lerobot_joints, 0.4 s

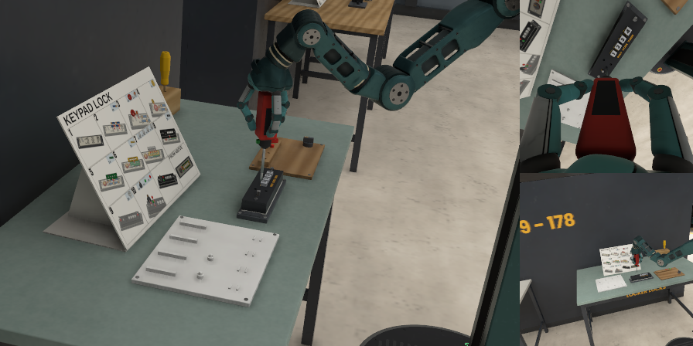R joints -35 44 85 -20 -94 -154, 547 286 203, -1 1 -100, -100 -3 1, 41, tips 0 -30 151, 26 15 151, -23 13 151. Torso joints 725. Base. Camera 276 1752 744, 17 -90 -40, -97 -22 9
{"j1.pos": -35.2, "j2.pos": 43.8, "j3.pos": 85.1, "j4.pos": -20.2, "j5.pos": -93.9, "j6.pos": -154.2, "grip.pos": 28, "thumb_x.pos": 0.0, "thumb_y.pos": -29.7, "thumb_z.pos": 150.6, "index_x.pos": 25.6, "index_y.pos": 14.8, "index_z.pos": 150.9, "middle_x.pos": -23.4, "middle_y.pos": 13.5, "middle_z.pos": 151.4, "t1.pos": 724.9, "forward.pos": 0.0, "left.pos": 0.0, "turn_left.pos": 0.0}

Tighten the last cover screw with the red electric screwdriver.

{"j1.pos": -26.0, "j2.pos": 39.1, "j3.pos": 98.3, "j4.pos": -24.1, "j5.pos": -103.5, "j6.pos": -153.8, "grip.pos": 18, "thumb_x.pos": 1.0, "thumb_y.pos": 2.3, "thumb_z.pos": 133.6, "index_x.pos": -8.4, "index_y.pos": -17.2, "index_z.pos": 121.8, "middle_x.pos": -0.2, "middle_y.pos": -0.6, "middle_z.pos": 139.1, "t1.pos": 725.0, "forward.pos": -0.1, "left.pos": 0.0, "turn_left.pos": 0.0}
